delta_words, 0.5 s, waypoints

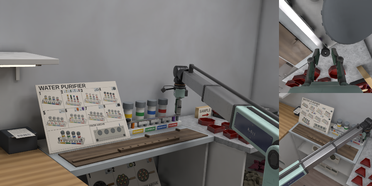R 245 410 1818, 0 100 0, -6 0 100, 37. Base. Camera 495, 1 17 99, 100 -6 0

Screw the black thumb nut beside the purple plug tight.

R up 6 tipaway 0 close 2 B500500500
